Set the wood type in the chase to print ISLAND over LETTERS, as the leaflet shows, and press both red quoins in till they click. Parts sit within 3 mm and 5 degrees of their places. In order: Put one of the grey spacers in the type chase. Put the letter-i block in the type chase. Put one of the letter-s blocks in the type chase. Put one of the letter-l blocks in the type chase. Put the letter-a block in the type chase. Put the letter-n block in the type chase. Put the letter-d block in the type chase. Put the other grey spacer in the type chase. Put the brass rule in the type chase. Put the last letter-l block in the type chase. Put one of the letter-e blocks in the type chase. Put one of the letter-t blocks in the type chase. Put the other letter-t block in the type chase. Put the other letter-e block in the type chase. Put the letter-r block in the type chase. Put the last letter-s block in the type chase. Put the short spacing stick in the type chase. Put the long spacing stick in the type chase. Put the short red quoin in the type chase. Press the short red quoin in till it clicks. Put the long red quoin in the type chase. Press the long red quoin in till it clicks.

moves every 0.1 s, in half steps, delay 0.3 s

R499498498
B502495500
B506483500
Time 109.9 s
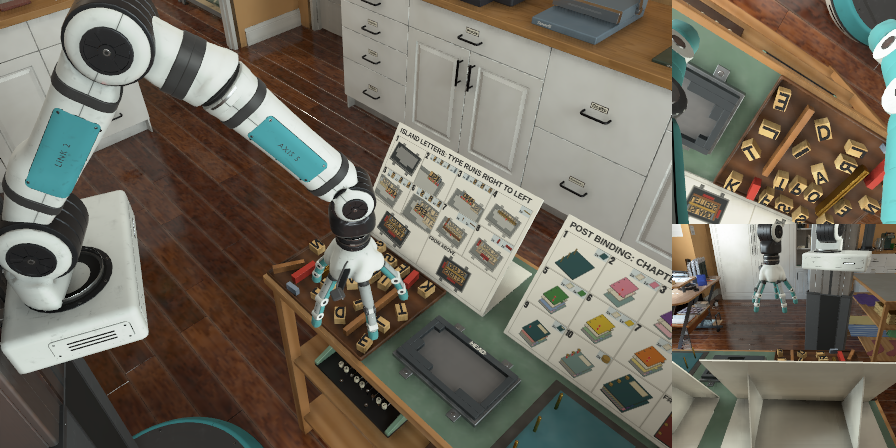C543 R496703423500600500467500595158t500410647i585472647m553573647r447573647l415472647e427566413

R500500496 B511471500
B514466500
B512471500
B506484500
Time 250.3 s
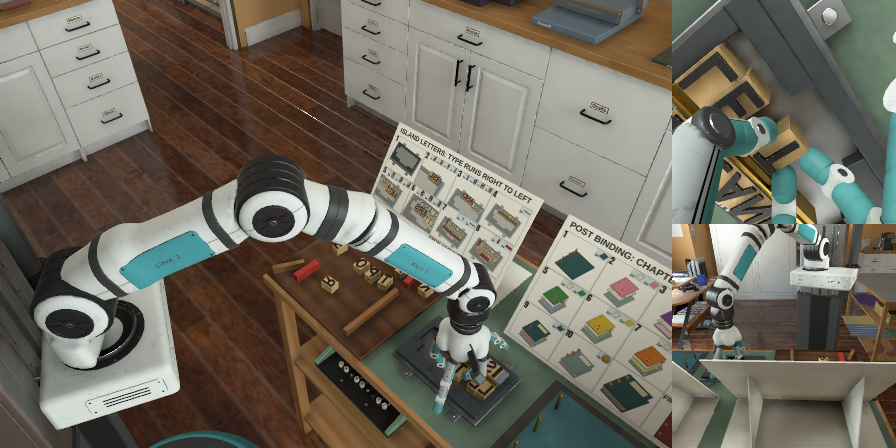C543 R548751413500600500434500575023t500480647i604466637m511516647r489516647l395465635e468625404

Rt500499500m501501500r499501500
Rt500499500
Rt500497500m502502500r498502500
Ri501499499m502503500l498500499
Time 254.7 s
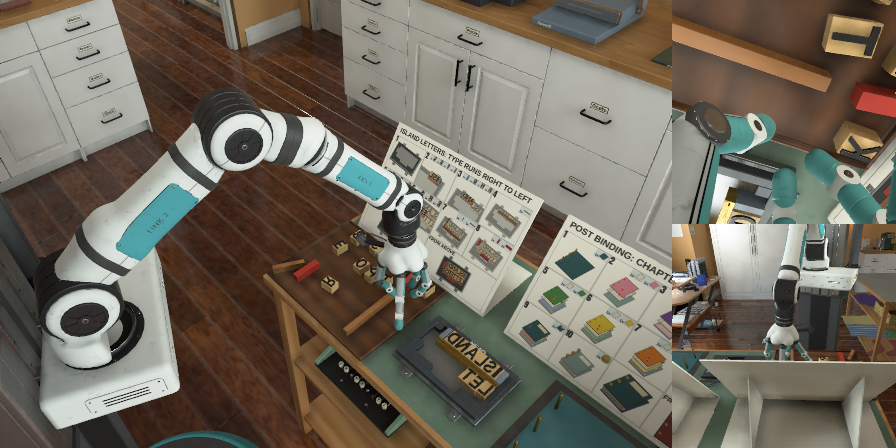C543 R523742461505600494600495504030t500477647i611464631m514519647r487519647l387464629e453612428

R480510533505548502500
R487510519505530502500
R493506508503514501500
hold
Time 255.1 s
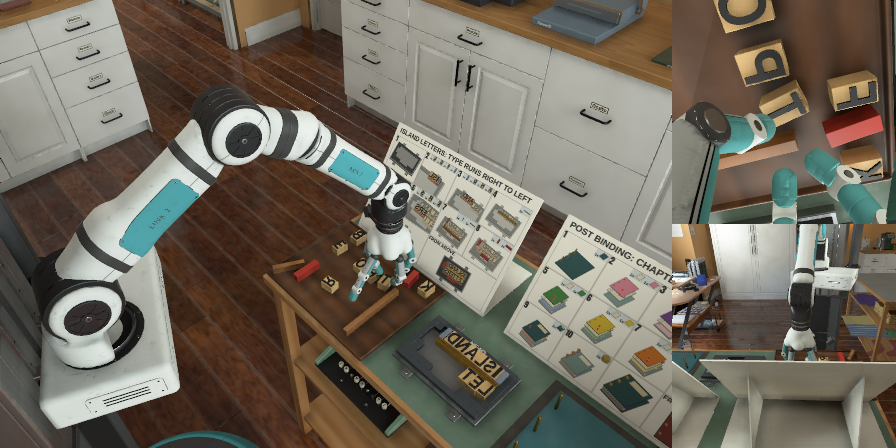C543 R516744475501600499586499449030t500477647i611464631m514519647r487519647l387464629e451613434

R499498498
hold
hold
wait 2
R500498496
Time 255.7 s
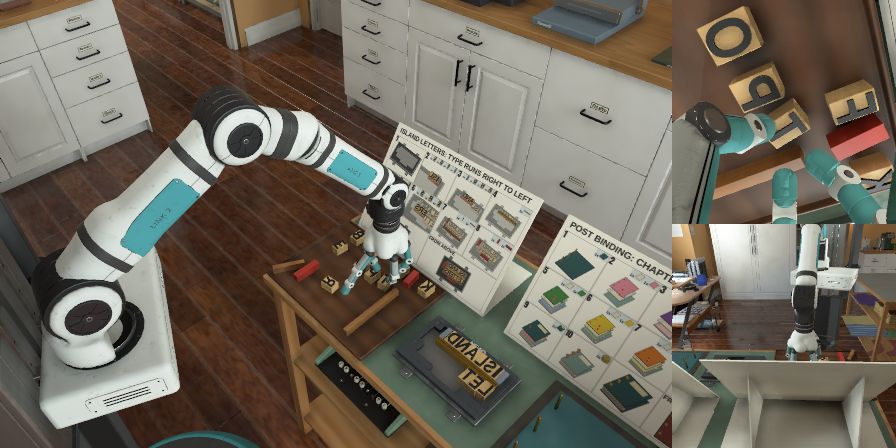C543 R515746477500600500581500441030t500477647i611464631m514519647r487519647l387464629e451614435

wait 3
R497510499
R497522499
R499526498
R499522498
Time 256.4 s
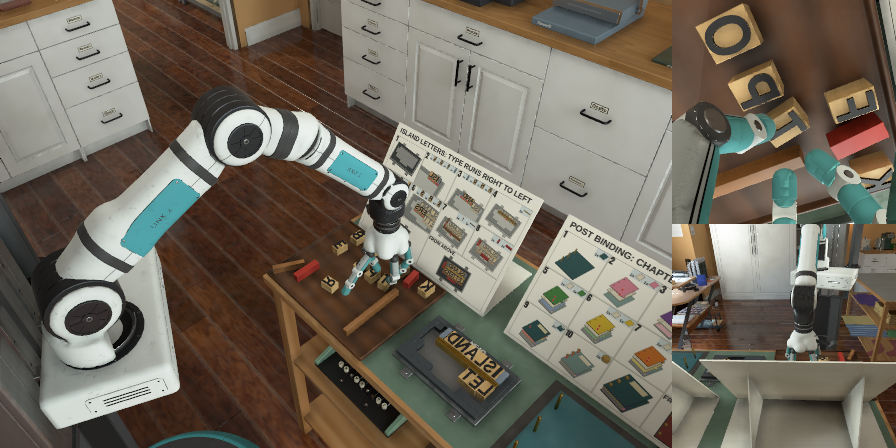C543 R515746476500600500581500441030t500477647i611464631m514519647r487519647l387464629e451615435

R498516496
R499508498
R499502498
hold
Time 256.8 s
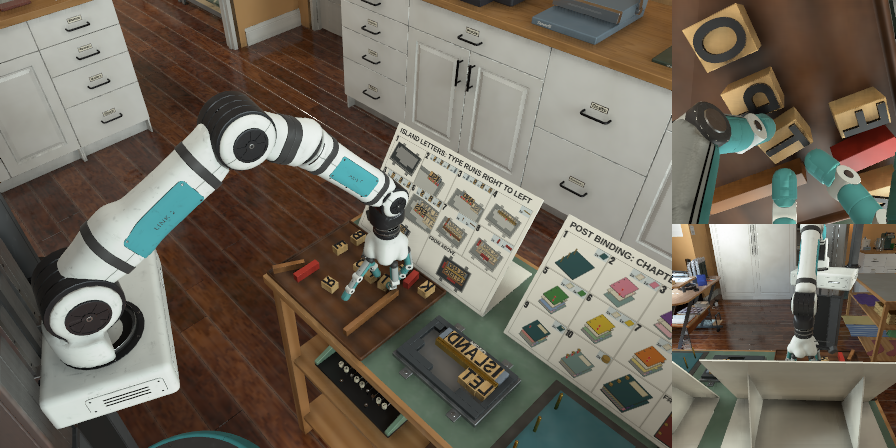C543 R515750477500600500581500441030t500477647i611464631m514519647r487519647l387464629e453618436

hold
Rr499500500
Rt500502500i502499498m499498500r500499500
Rt500505500m497496500r502496500
Rt500505500m497496500
Rt500505500m497495500r503496500
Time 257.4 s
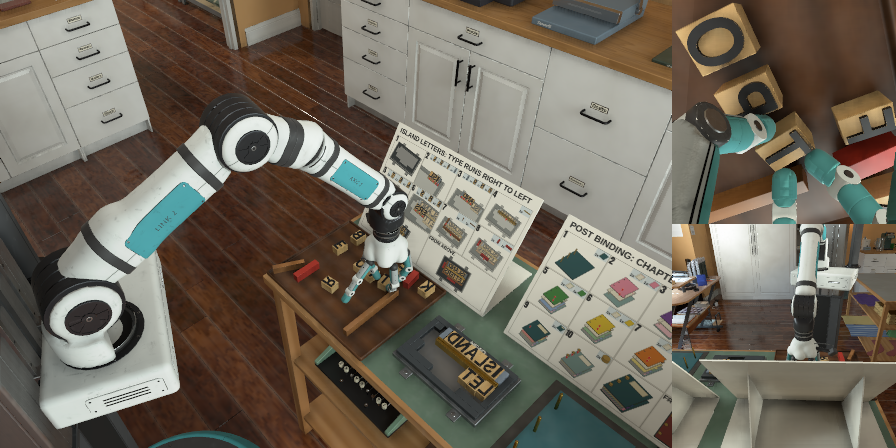C543 R515752477500600500581500441030t500477647i611464631m514519647r487518646l387464629e453619437

Rt500503498m499498498r501499499l500500501
Ri500501500m499498498l502500502
Ri499501501r501498499l504501504
R499490498i498501501l506502505
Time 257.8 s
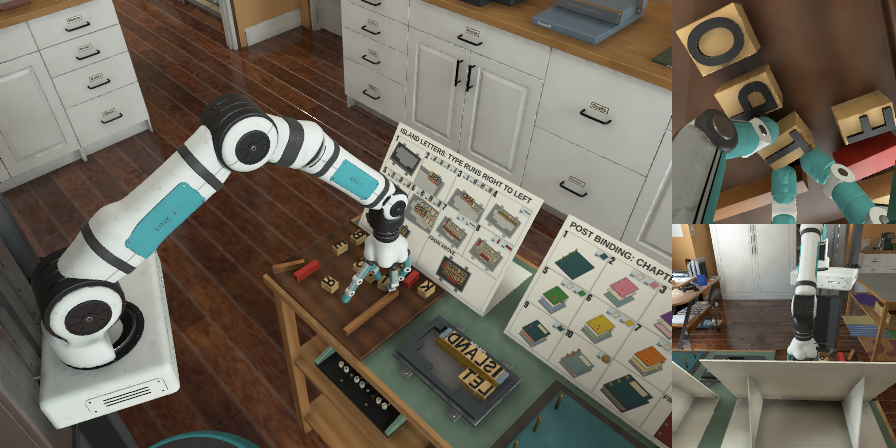C543 R515752477500600500581500441024t500480648i611464631m512516648r488516647l387464629e453619437

R499480498
R499466498
R500456496i502499498r500498499l502501502
R504460485
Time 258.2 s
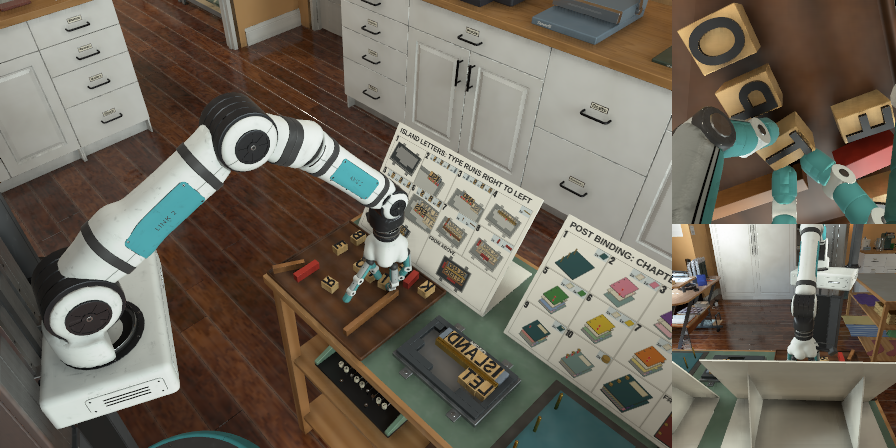C543 R515752477500600500581500441024t500480647i608465634m512516647r488517647l391464632e453618436

R511472471500502500500
R522482451500506500500
R532484431500508500500
R544486408500510500500
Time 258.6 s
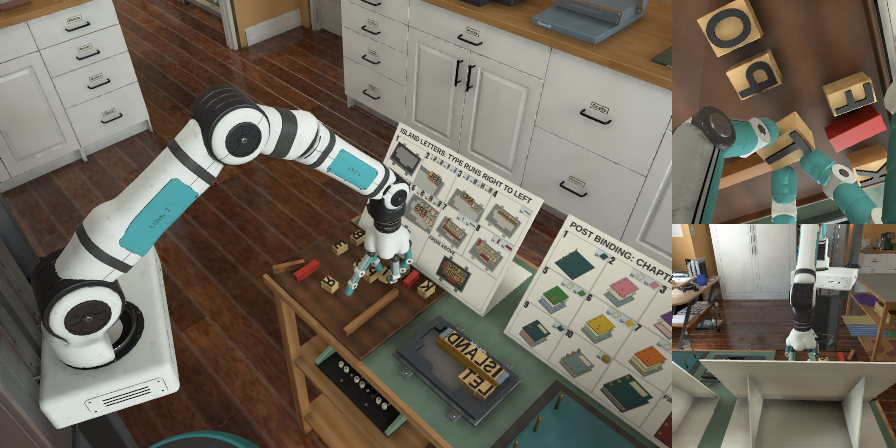C543 R515744475500600500581500441024t500480647i605466636m512516647r488516647l394466635e451614434

R552488391500512500500
R556492385500512500500
R558494384500512500500
R555498383500512500500
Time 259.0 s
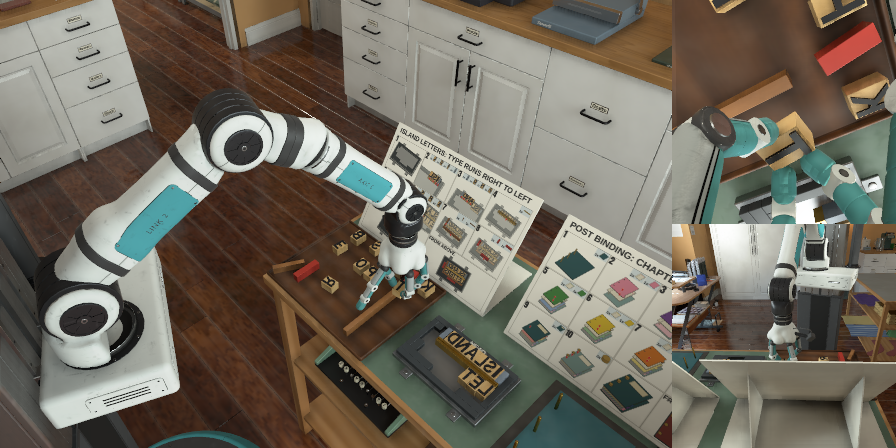C543 R524741458500600500576500435024t500480647i605466636m512516647r488516647l395466636e453611427

R552502387498512501500
R546504403497512499500
R537506422499510498500
R526510445
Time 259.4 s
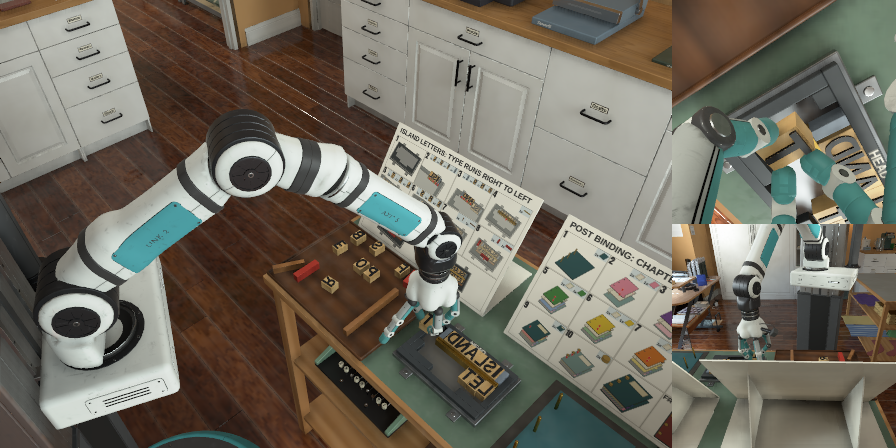C543 R536740433499600501570501429024t500480647i605466636m512516647r488516647l395466636e459613414

R517512464499502498500
R508508483499502498500
R500502496
hold
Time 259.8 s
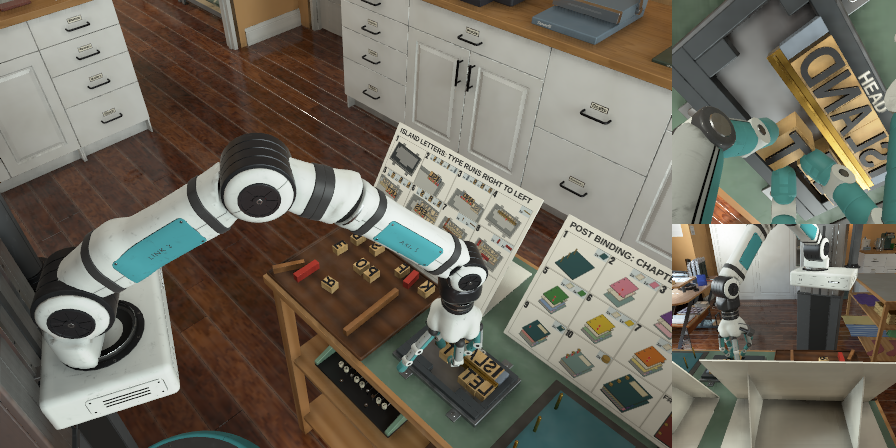C543 R544742418500600501566501425024t500480647i605466636m512516647r488516647l395466636e463617406

hold
hold
hold
Rm500497499r501498498
R498498501
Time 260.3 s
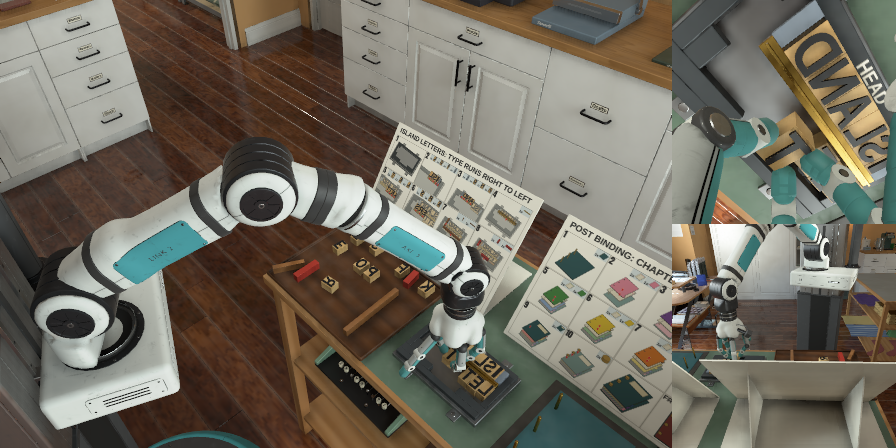C543 R544743416500600500565500424024t500480647i605466636m512516647r488516647l395466636e464618405

hold
hold
R497498499
hold
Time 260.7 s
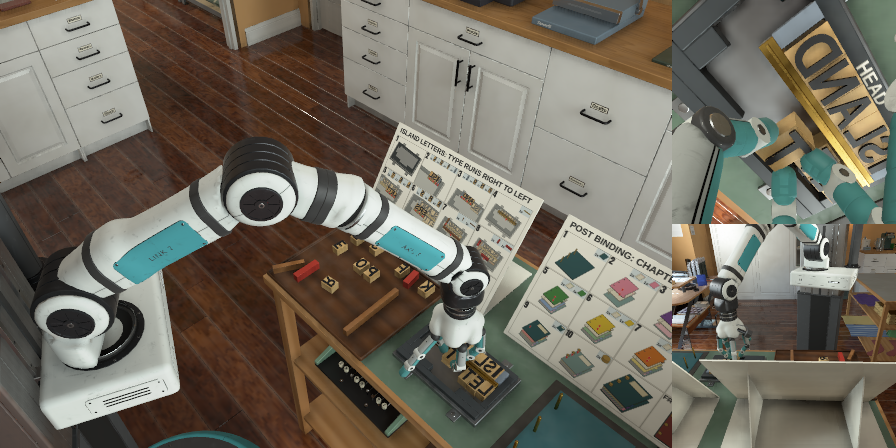C543 R544743417500600500565500424024t500480647i605466636m512516647r488516646l395466636e464618405

R497506499500502500500
R497520499
R499530498500502500500
R500528500500502500500
R503518501m499498499r500498500
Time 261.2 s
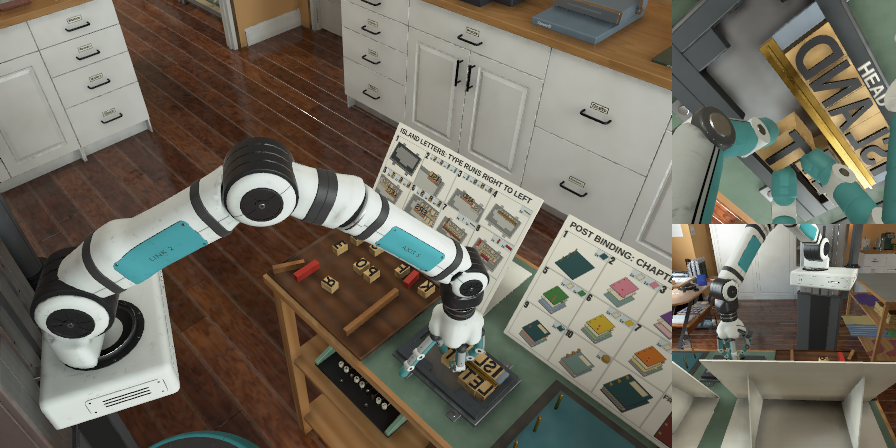C543 R544744417500600500565500424024t500480647i605466636m512516647r488516646l395466636e464618405

R501510502
R498506501
hold
hold
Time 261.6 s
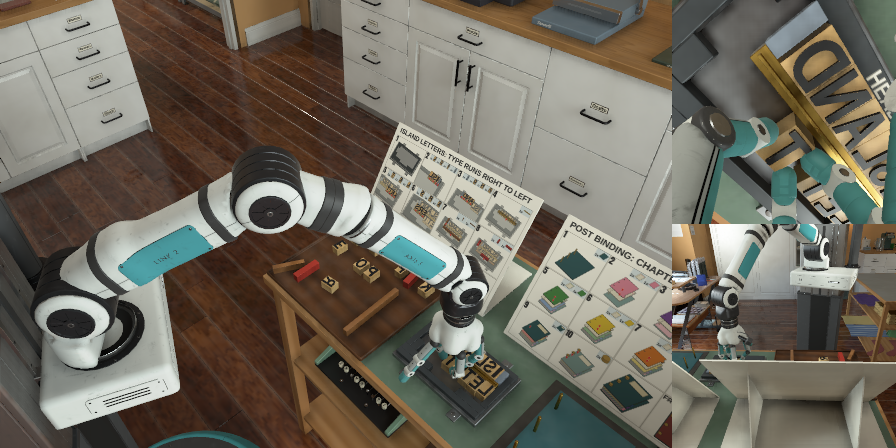C543 R545750417500600500564500423024t500480647i605466636m512516647r488516646l395466636e466622406

R499498498t500502499i503499498
Rt500501500i501500499m500499500r500499500
Rt500499500i500500499m500501500r500501500
Ri499500501m501501500
Rt500499500i497501502m501501500r499501500
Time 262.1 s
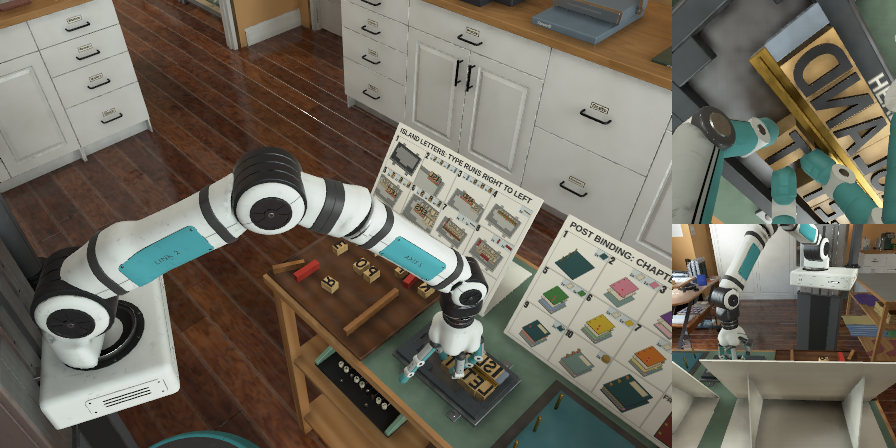C543 R545751417500600500564500423024t500480647i605466636m512516647r488516646l395466636e467623406

Rt500499500i498501502m501501500r499501500
Rt500497500i499500500m502503500r497503500
Ri505498496m502503500r498502500l498499499
Ri506498495l497499497
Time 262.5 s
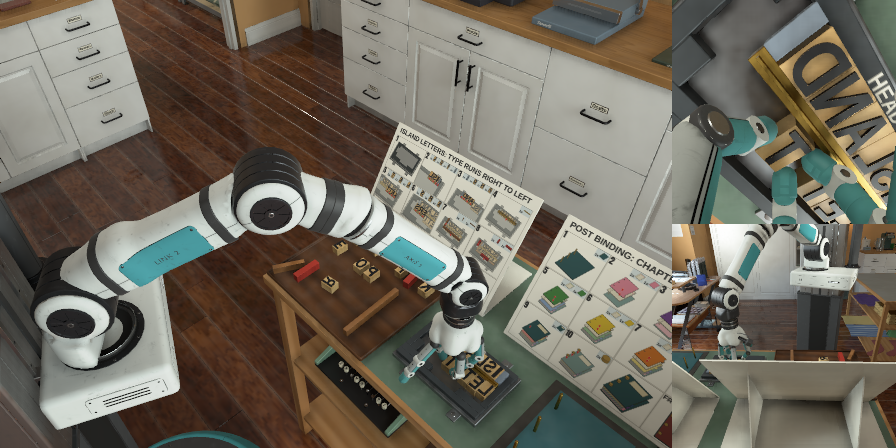C543 R545751417500600500564500423026t500479647i605466636m512517647r488517646l395466636e467623406

Rt500499500i506498495m502502500
R497498499499500498500l497499497
R497496499489498490500i504499497l496499497
R496492502477498482500m502501501
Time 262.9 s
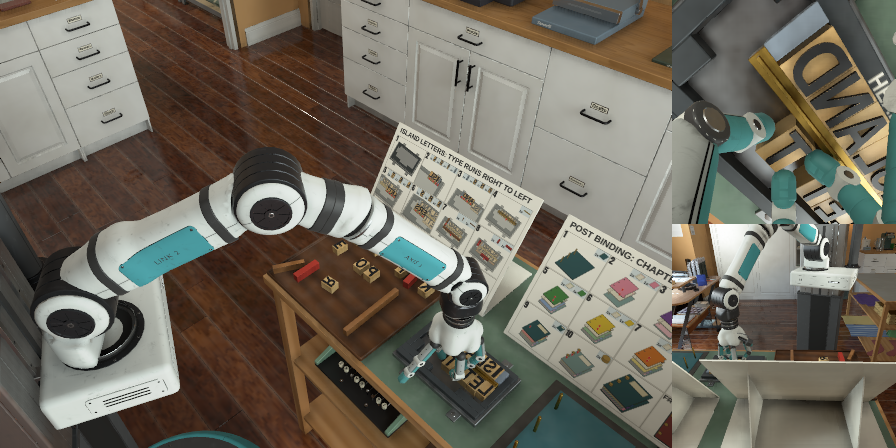C543 R545751417500600500564500423032t500476647i604466637m514519646r486519646l393466635e467623406

R497490503471498476500i504499497m501501501
R498492501471498476500i504499496m499500500l497499497
R505494496482500484500i504498496m499499500l497499497
R513496490492500493500r500501500l496498496
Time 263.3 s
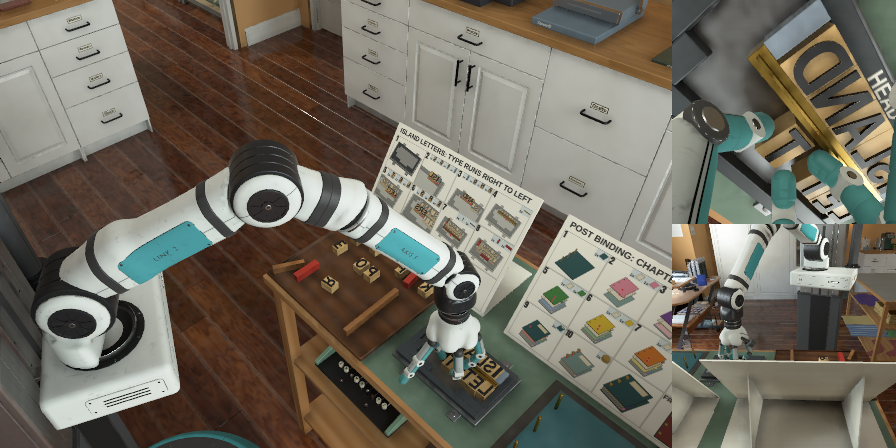C543 R545750417507599491564489424033t500475647i607466635m515520646r486519646l393466634e465620409

R515498484l496498496
R511498482
R507498486i504499496l496499496
R505498491
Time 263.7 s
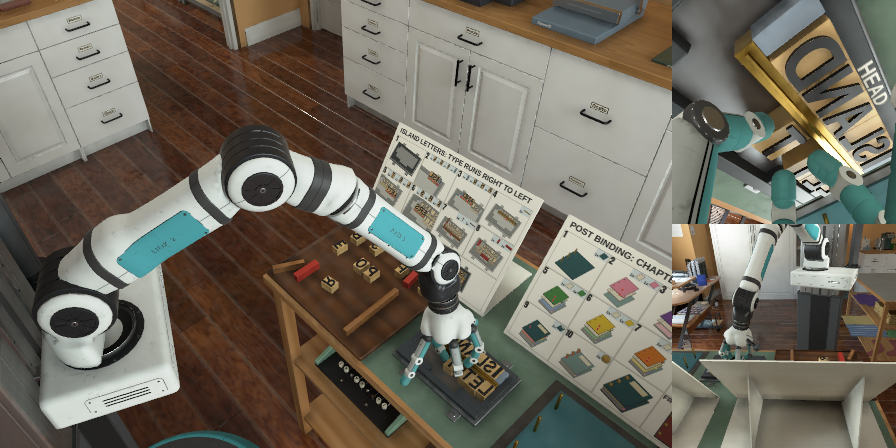C543 R547749416519596478562471427033t500475647i608465633m515520647r486520646l391465633e463618413

hold
hold
Rl497499497
hold
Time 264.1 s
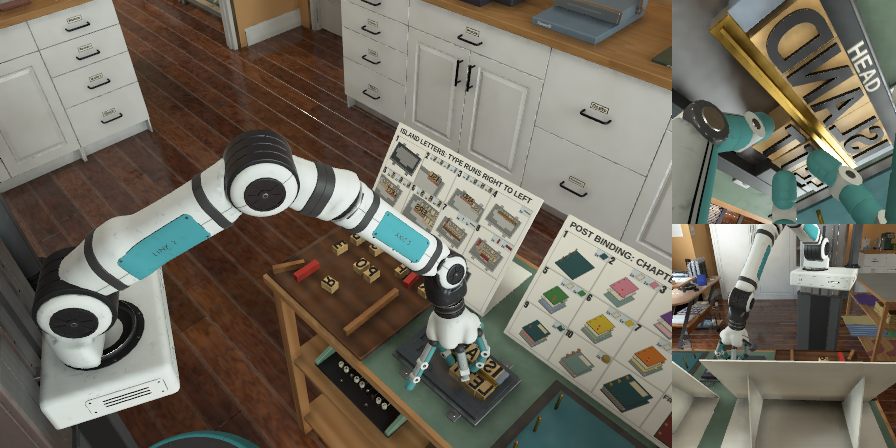C543 R549749413519596478562471428033t500475647i609464633m515520647r486520646l390464632e464619411

Rt500499500m501501500r499501500l496499496
R496496502
R495492502
R495480502
R494470505500498500500
R489470514499490503500
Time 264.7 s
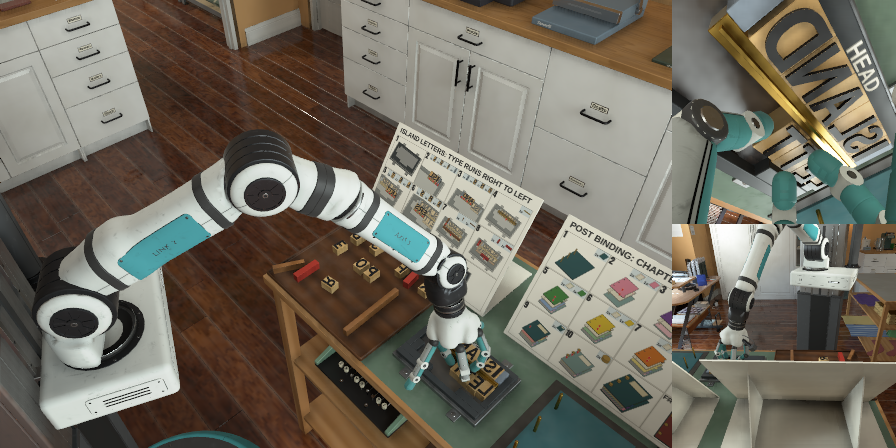C543 R549749414519596478562471428035t500475647i609464633m515521647r485521646l389464631e464619411

R482480523496480506500
R471486544496462511500
R458488563494446516500
R443490583494428520500
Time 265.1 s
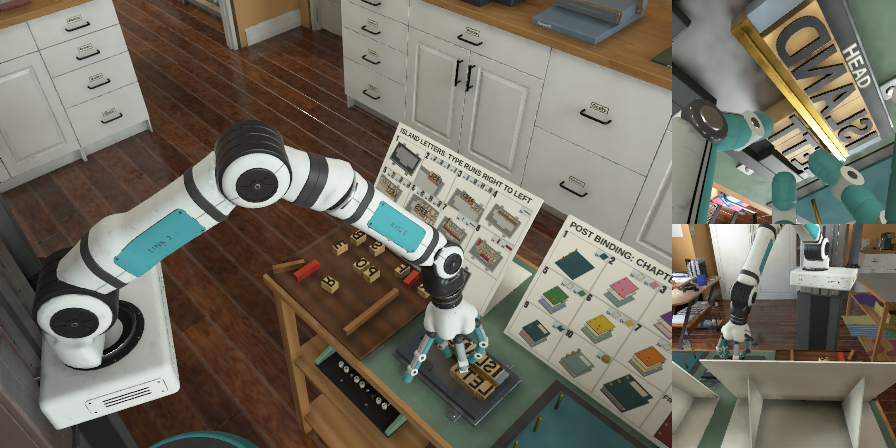C543 R547744416519596478567471431036t500474647i609465633m515521647r485521647l389464631e461616412

R433492600493412523500
R428494607494406525500
R428494607495406524500
R429496606496406521500
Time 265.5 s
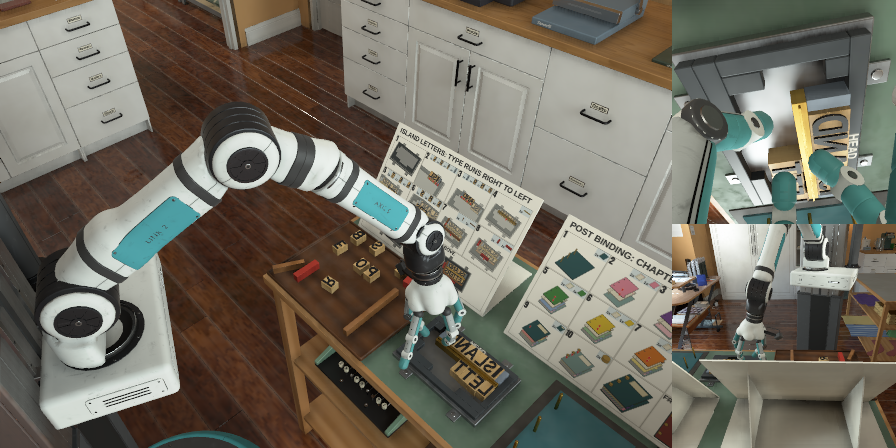C543 R539742429517597481590477463036t500474647i609465633m515521647r485521647l389464631e457611417

R429498606497404519500
R429498606497404519500
R429500606499404518500
R429502606501404517500
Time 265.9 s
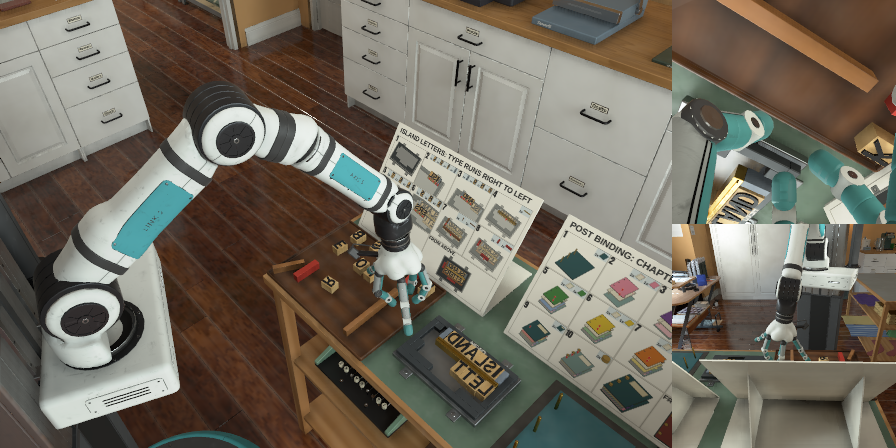C543 R521741456512598487591495541036t500474647i609465633m515521647r485521647l389464631e450608427

R429504606503404516500
R429504606504402514500
R430506602505404511500
R441506588506418508500
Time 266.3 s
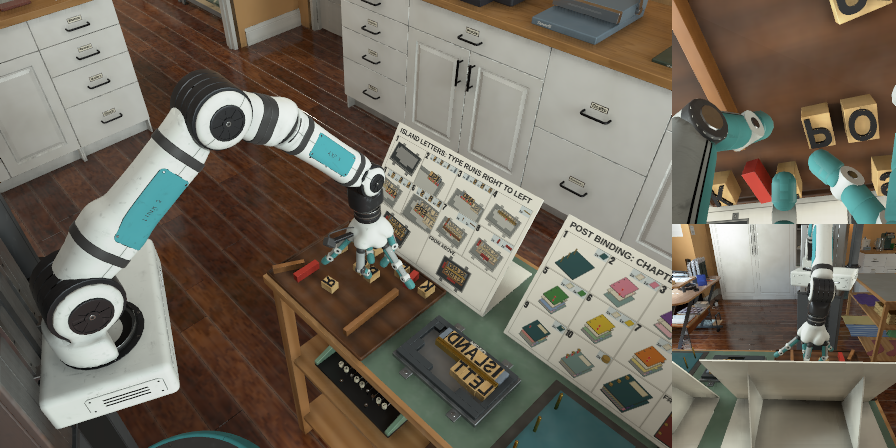C543 R505742480506600493540504592036t500474647i609465633m515521647r485521647l389464631e444609438

R452508570505434506500
R467510548504454505500
R478512530503470503500
R489504514
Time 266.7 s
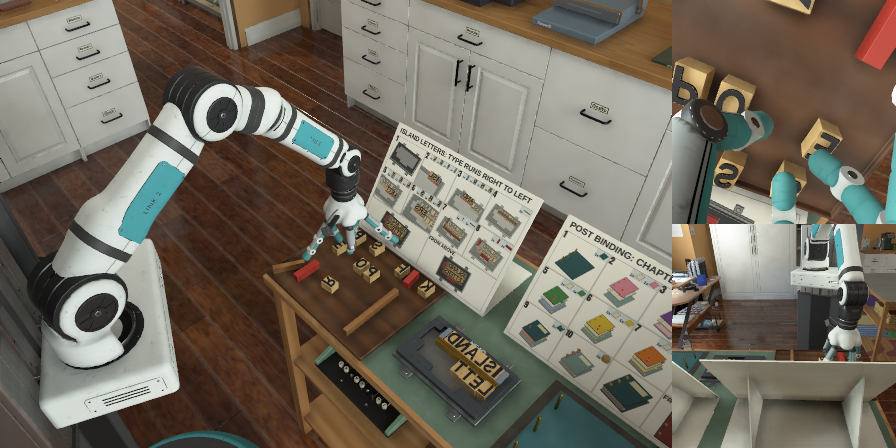C543 R493743500502600497481503598036t500474647i609465633m515521647r485521647l389464631e439612447

R496500502503496501500
hold
hold
hold
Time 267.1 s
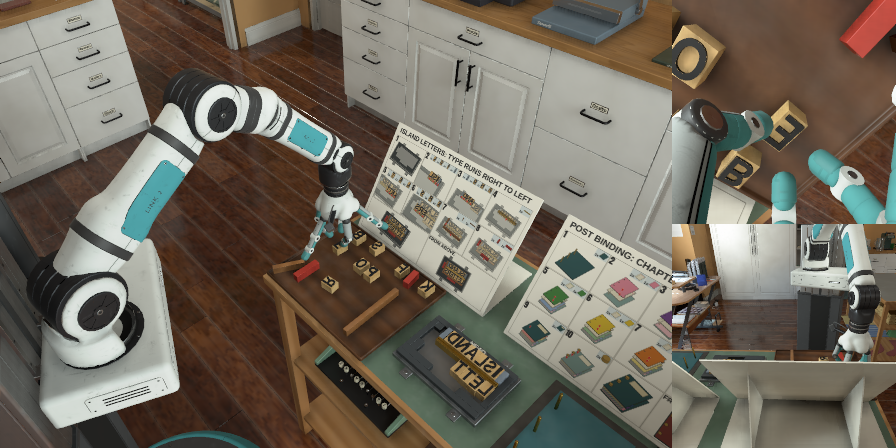C543 R487746508500600499457501590036t500474647i609465633m515521647r485521647l389464631e437614451

hold
hold
R500498496
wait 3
R499510503500502500500
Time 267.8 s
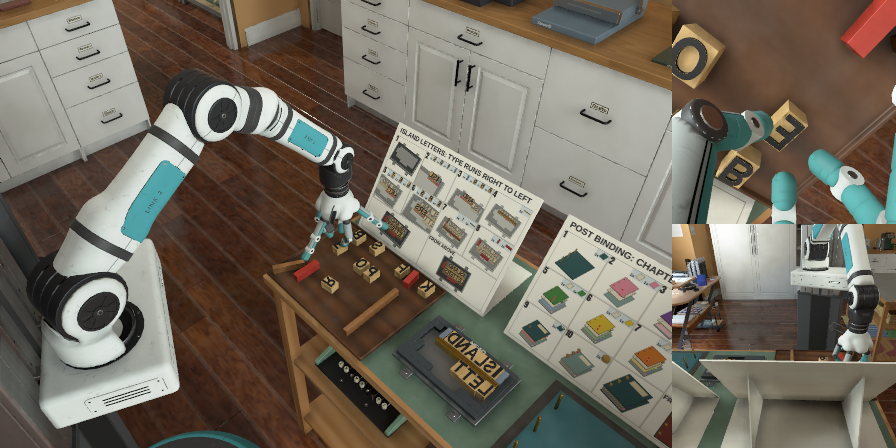C543 R488746508500600500456500590036t500474647i609465633m515521647r485521647l389464631e437614451

R498522505500504500500
R499526503
R500520500
R499514498
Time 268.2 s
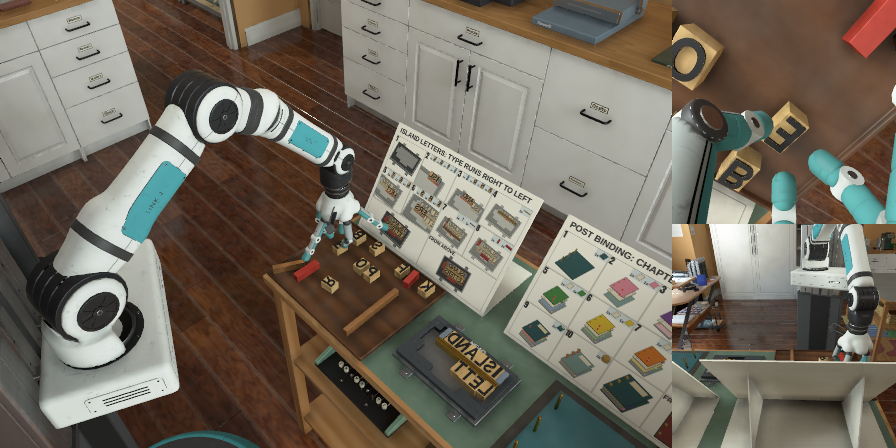C543 R488747508500600500457500590036t500474647i609465633m515521647r485521647l389464631e438615451

R499508498
hold
hold
hold
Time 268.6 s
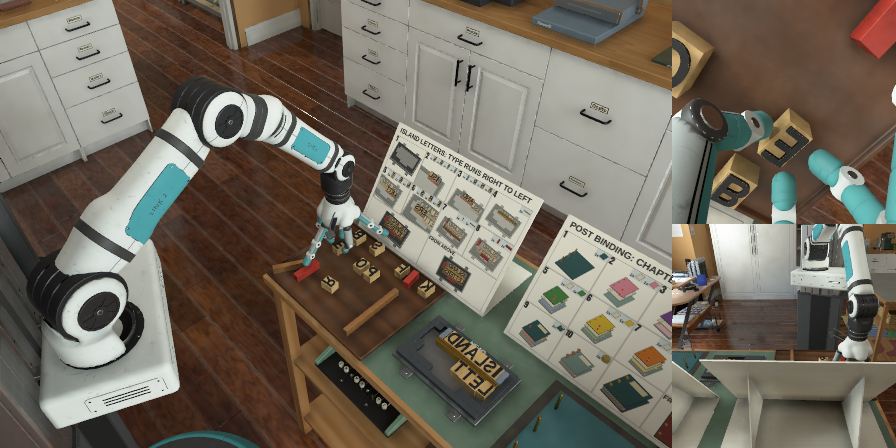C543 R488752509500600500458500591036t500474647i609465633m515521647r485521647l389464631e439619453

Rt500504500m497497500r502497500l498499498
Rt500506500m496495500r503496500
Rr503496500
Rt500506500m496495500r503496500
Rt500506500m496495500r503496500
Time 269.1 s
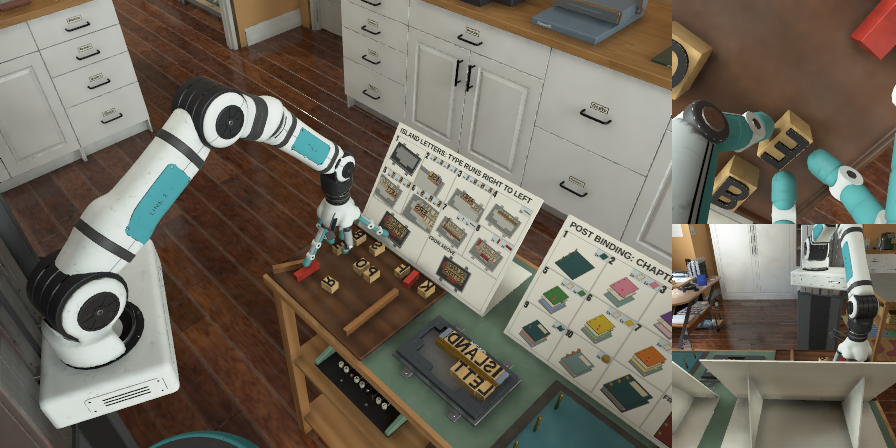C543 R488752509500600500458500591032t500477647i609465633m514520647r486520647l389464631e439619453

Rt500504500m496495500r503495500
Rt500503498m498497498r501498498
R497500497t500504497i502499498r501498498l501500501
R498496496i501500499l502500501
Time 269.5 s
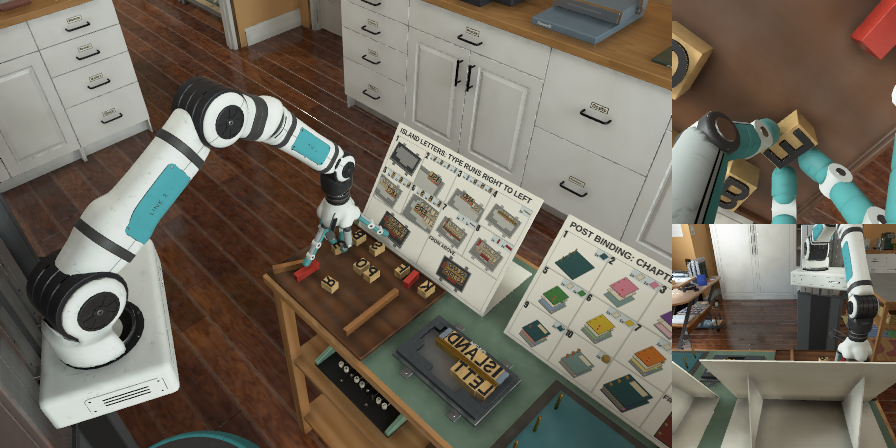C543 R488752509500600500458500591022t500482648i609465633m511515648r488517647l388464631e439619453

R499486498m500497498l502501502
R499472498i501500500l502501501
R499458498r501497499l503501503
R503458492500506500500
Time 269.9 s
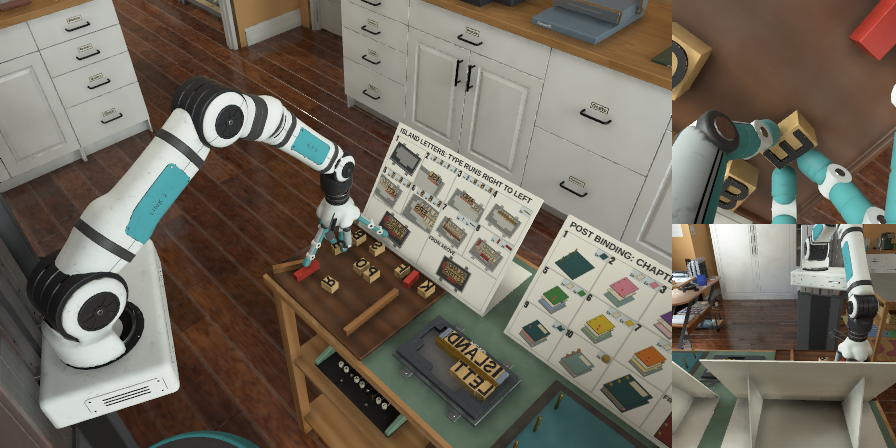C543 R488752509500600500458500591022t500482647i608465633m510515647r488517647l390464632e439619453

R509470481500514500500i499500501m499497499l503501502
R519482465500530500500i497501502l500500499
R529486447500548500500
R541486426500566500500i499500500
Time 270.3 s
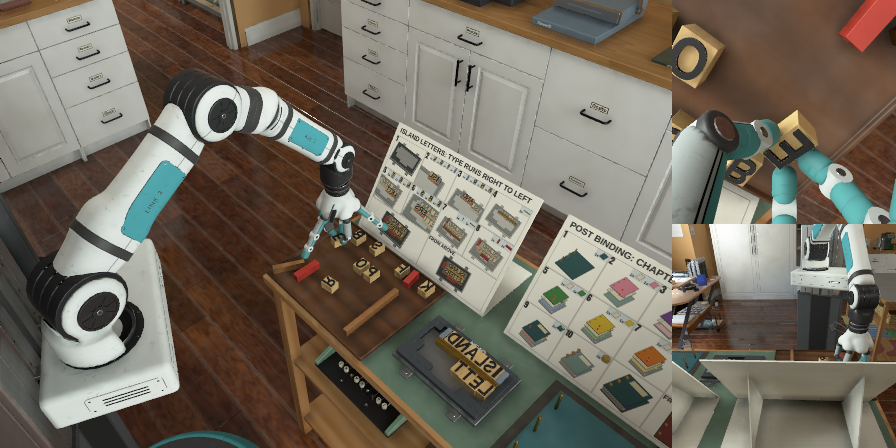C543 R488744508500600500461500592022t500482647i608465633m510515647r488517647l392465634e437615451

R553488408500584500500i499500500
R560490399500594500500
R560492394500596500500
R562492393498596501500
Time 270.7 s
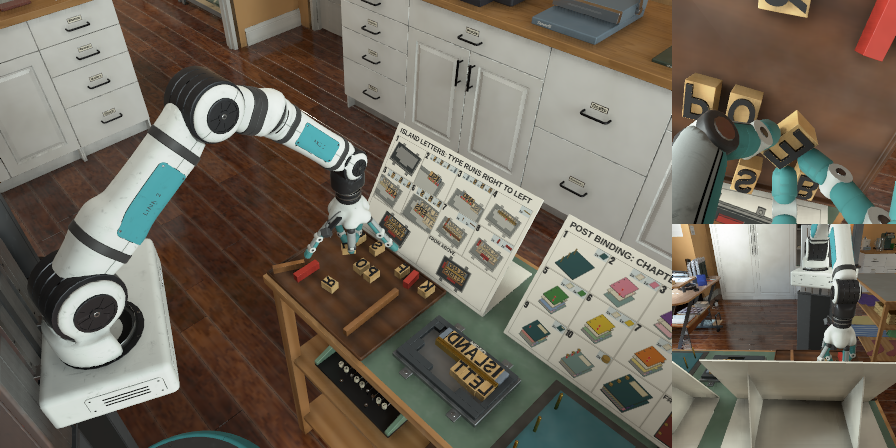C543 R496742495500600500501500600022t500482647i605466635m510515647r488517647l396466637e440611445

R561492396498596501500
R561494396499596498500
R560496394499596498500
R560498394500596500500
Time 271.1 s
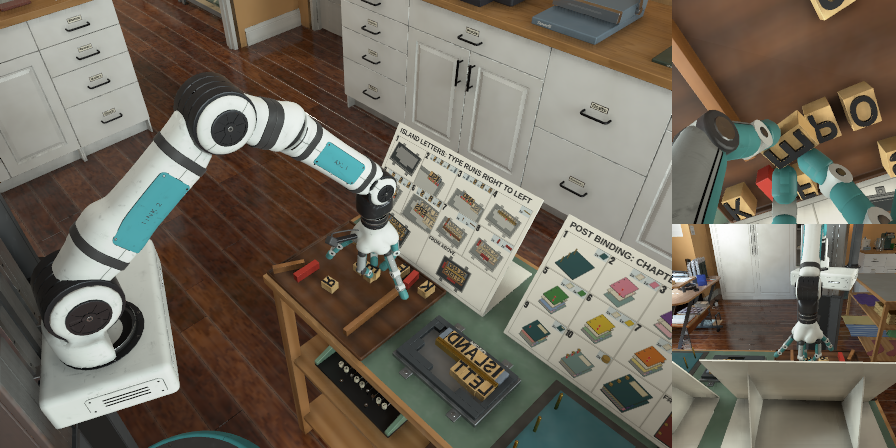C543 R510740472499600500568500573022t500482647i604466636m510515647r488517647l396466637e446608434

R561500396498596501500
R561502396497596499500
R562502395499596498500
R555504403500588500500
